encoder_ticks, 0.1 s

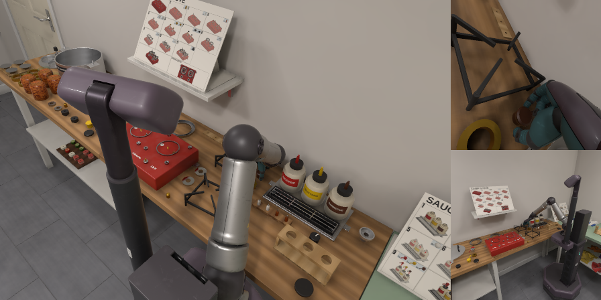R joints -30 38 -17 94 63 25 -73, 592 227 21, 0 0 -100, 77 64 0, 25, tips 15 19 124, 15 75 125, 6 43 74, -10 40 66, -21 39 60. Torso joints 615. Base. Camera -252 -216 942, 61 46 -65, 64 -77 5
1709,2482,1856,3120,2760,2334,1217,25,15,19,124,15,75,125,6,43,74,-10,40,66,-21,39,60,615,0,0,2048

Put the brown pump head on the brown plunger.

1713,2485,1861,3120,2764,2330,1212,19,15,24,124,15,71,125,6,43,74,-10,40,65,-21,39,60,615,0,0,2048
